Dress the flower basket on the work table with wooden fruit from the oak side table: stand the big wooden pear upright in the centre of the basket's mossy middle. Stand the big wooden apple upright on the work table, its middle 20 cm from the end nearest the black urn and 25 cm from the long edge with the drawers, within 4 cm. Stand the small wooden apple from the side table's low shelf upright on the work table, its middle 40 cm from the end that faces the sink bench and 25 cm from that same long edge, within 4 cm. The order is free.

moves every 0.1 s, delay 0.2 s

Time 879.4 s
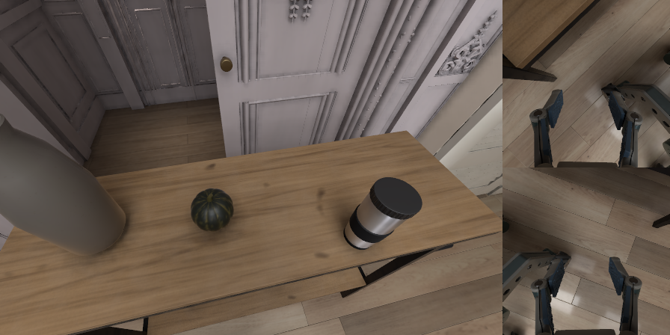C550 R572723227475589537583500556064e623646141 L429723228526589537582500443066e366637157 E500549

R506484536502505502500
R507481544502506501500
R508480548503506501500
R508479549503506502500e504515535
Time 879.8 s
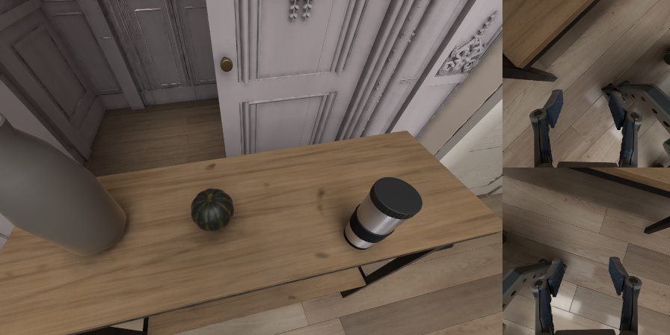C550 R574718239476588541586500551064e624649146 L428723228526589537582500443066e366637157 E500549

R508478549503506502500e503514537
R508479549504506501500e499515537
R508481549504506501500e495516537
R508482550503506502500
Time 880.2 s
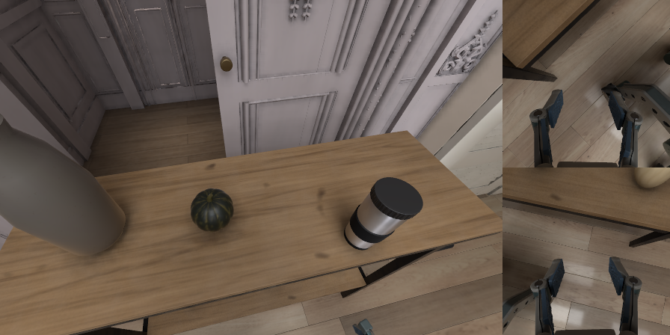C550 R578709260478586547590500543064e625656161 L428723228526589537582500443066e366636156 E500549

R508484551503509502500
R508486551502512501500
R509489551501515500500
R510492552501516499500
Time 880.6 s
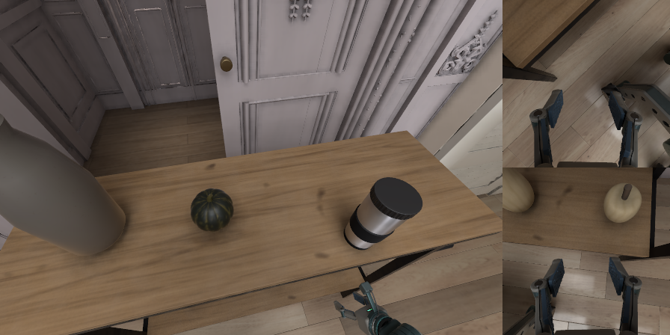C550 R582702283482583553595501531064e622663178 L428723228526589537582500443066e366636156 E500549

R510494549501516499500
R509494545500515500500
R506495534500511500500
R504497522501507499500
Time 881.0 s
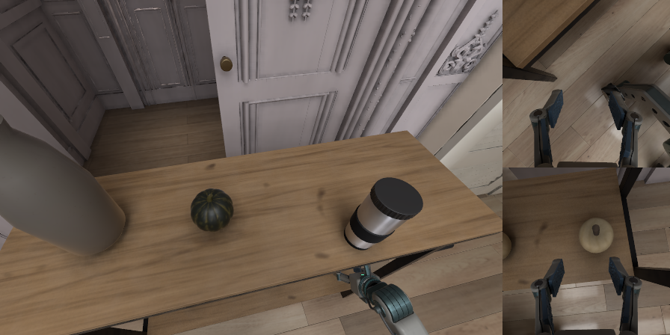C550 R586699305495583555600500508064e613669197 L428723228526589537582500443066e366636156 E500549

R502498510501504499500
R501499502
hold
hold
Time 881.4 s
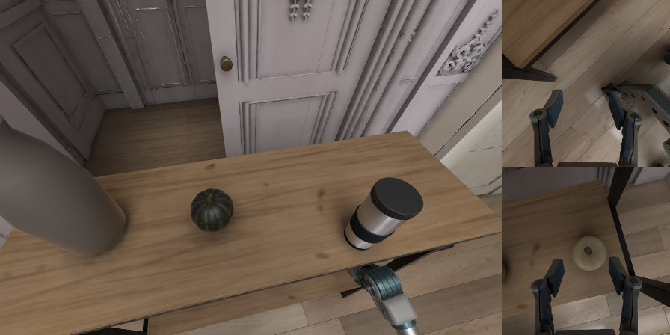C550 R588698314501583556600500499064e608670207 L429723228526589537582500443066e366636156 E500549

hold
hold
R500509505500500499488
R501521511500500497478
R500526514500500497500
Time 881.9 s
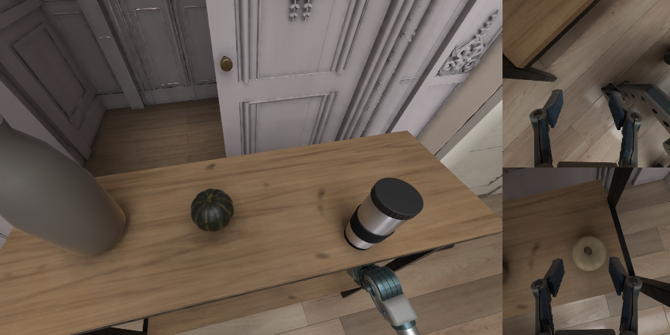C550 R588699314501583556600500499064e608670207 L429723228526589537582500443066e366636156 E500549

R501524514500500497500
R500519512
R500515509
R500508505501500500500
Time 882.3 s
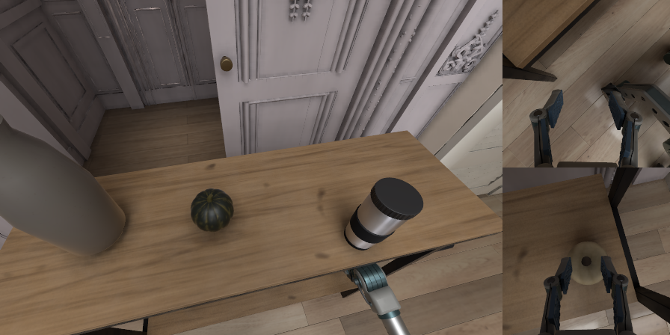C550 R589710320504583555600495499042e603672211 L429723228526589537582500443066e366636156 E500549

hold
hold
R501498499500500500460
R501498499500500500460
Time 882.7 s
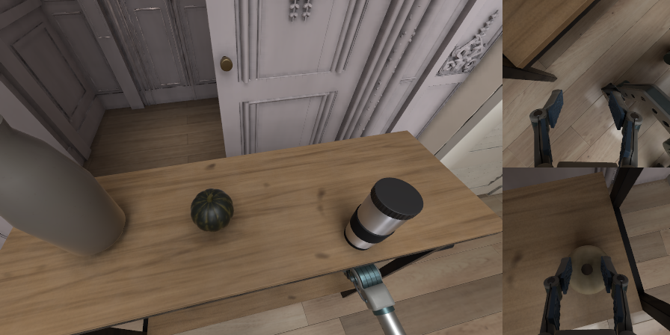C550 R589714322505583556600495499042e601672213 L429723228526589537582500443066e366636156 E500549

R500498500500500500460
hold
R500499499
hold
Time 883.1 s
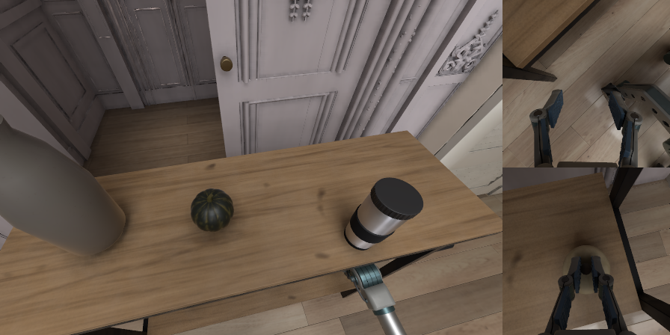C550 R589713322505583556600495499014e601672213 L429723228526589537582500443066e366636156 E500549

hold
hold
R499489496
R497478489
R493470477501498500500
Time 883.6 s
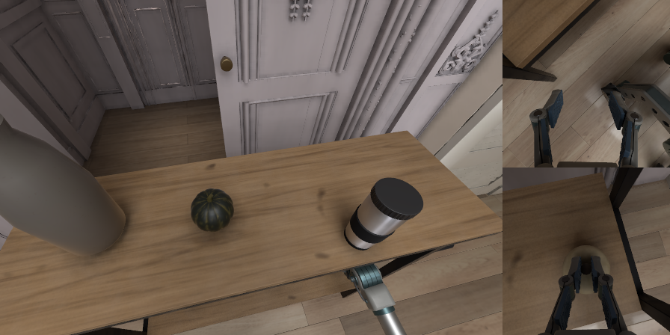C550 R589713322505583556600495499013e601672213 L429723228526589537582500443066e366636156 E500549

R489472464500496500500
R486482454500491500500e517500467
R484492449500486501500
R483498447500484501500
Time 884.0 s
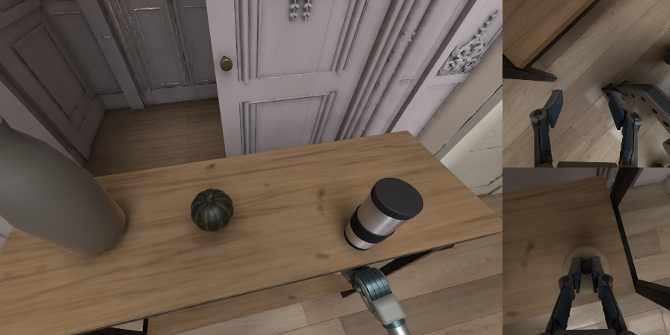C550 R586703312503583556600495502013e607671206 L429723228526589537582500443066e366636156 E500549

R483498446500484500500
R483499445499484500500
R483499446499485501500
R483499449500485501500
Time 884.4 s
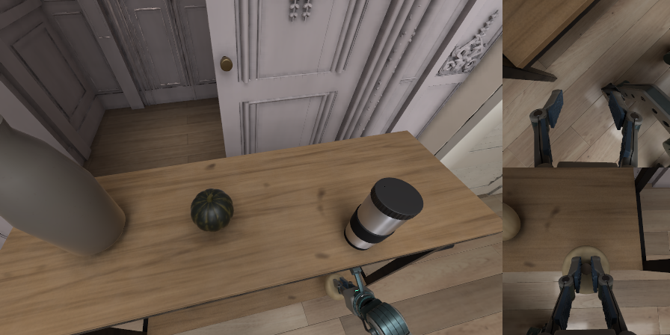C550 R578702290491582556597495524013e616668187 L428723228526589537582500443066e366636156 E500549

R484498453500486500500
R488498463500489500500
R492499474500492500500
R496499487
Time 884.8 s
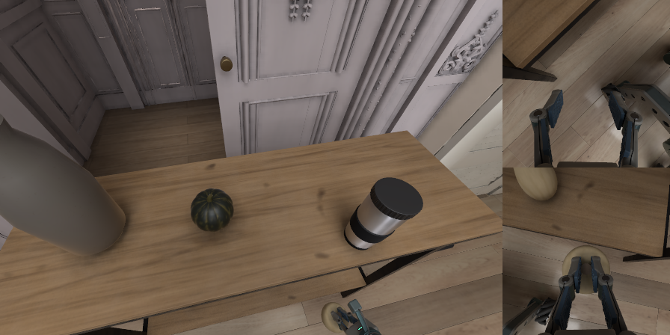C550 R571702268479583552590495544013e624660172 L428723228526589537582500443066e366636156 E500549

hold
R500498499
R500498499
hold
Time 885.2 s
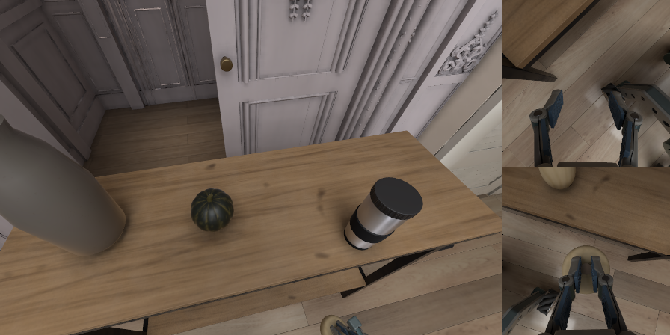C550 R568702262475583550586495550013e626656168 L428723228526589537582500443066e366636156 E500549

R500496500 L500496500e502502498
R500491500e497498500 L500492501e505502492
R500486500e496495499 L500487501501500500500e507499490
R500483500501500500500e495492499 L500483501e507496490
R500480500e496488499 L500481500e507493490
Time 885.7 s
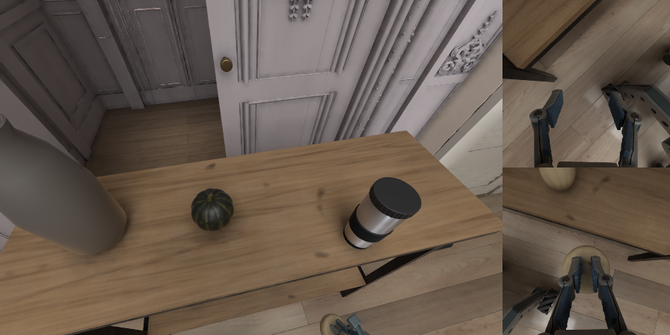C550 R568702263475583551586495550013e626657169 L429723230526589537582500443066e367638156 E500549

R500476500e496485499 L500477500501500500500e506491491
R501473500e497484500 L500473500e505488492
R500472500e498483501 L500472500e504487493
R500473499e498482500 L500474500e504487495
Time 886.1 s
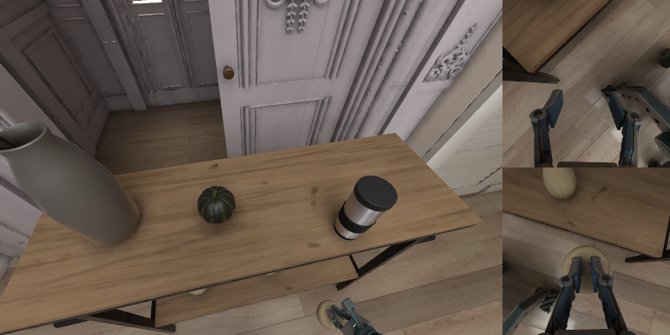C550 R568704274475582551586494550013e624663178 L429726241526588539582501443066e370646161 E500549

R500475499e498482500 L500476499e504487495
R500477499501500500500e498482500 L500478499e503487496
R500479500e497483499 L500479499e503488497
R500479499e497483500 L500479499e503487497
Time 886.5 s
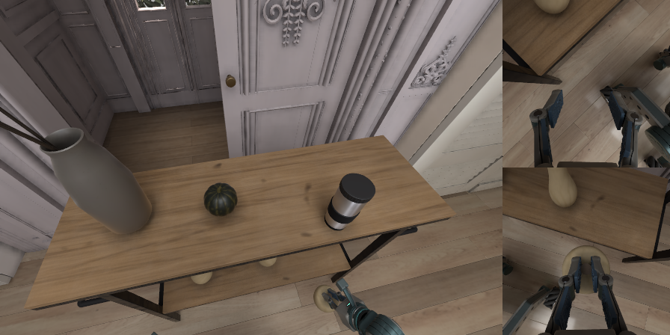C550 R568706286475582551586494550013e624668190 L429728253526588539582501443066e371653170 E500549

R500479499e497483501 L500479499e503487498
R500478499e498482501 L500478500e502487498
R500478499e498482501 L500479500e502487498
R500479499e498482501 L500480499e502487498
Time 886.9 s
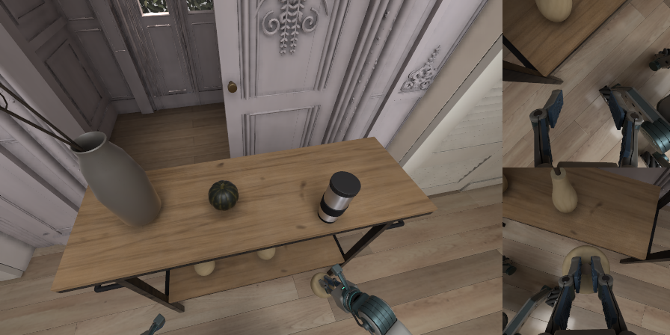C550 R568709297475582552586494550013e623671200 L429730264526588539582501443066e373658179 E500549

R500480499e498483501 L500480499e502486498
R500480499e498483500 L500480499e502486499
R500480499e498482500 L500480499e502486499
R500480499e498482500 L500480499e503486499
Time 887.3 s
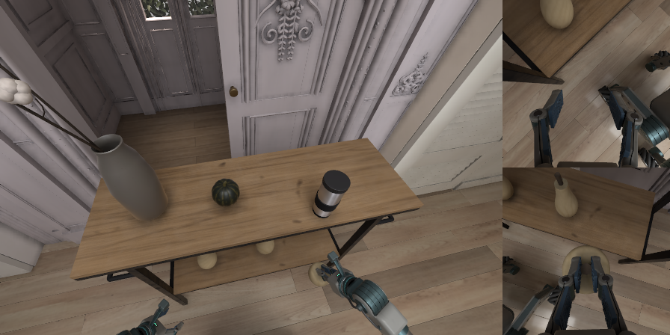C550 R569710307475582552586494550013e622673210 L429732274526588539582501443066e374662187 E500549

R500479499499500500500e498481501 L500479499e503486499
R500479499e498481501 L500480499e503485499
R500479499e498480500 L500479499e502485499
R500479499e498480499 L499478499e502484499
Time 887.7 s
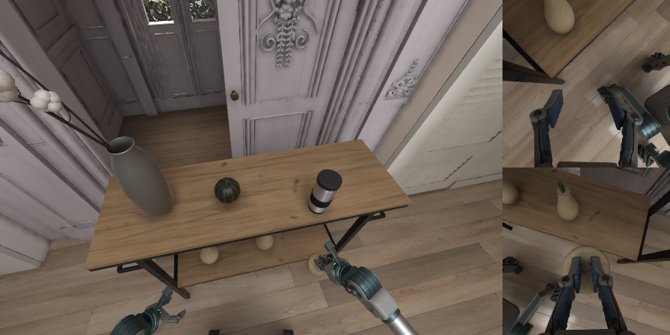C550 R569712316475582551586495550013e622675219 L429733283526588539582501443066e375665195 E500549

R500477499e499480500 L500477498e502483499
R500478499e499480500 L500479498e502484500
R500480499e499481500 L500480499499500500500e502485500
R500480499e499481500 L500480499e503485500
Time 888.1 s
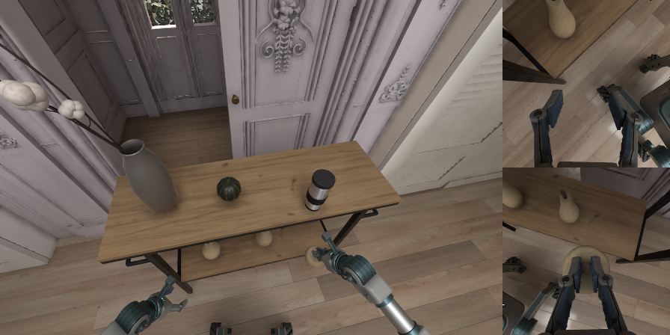C550 R569713324475582551586495550013e621676227 L429734291526588539582501443066e376668202 E500549

R500479498e499480500 L500479499e502484499
R500479498e499480500 L500480498e502484499
R500480498499499500500e499480501 L500480498e502484499
R500481499e499480501 L500481499e503484500
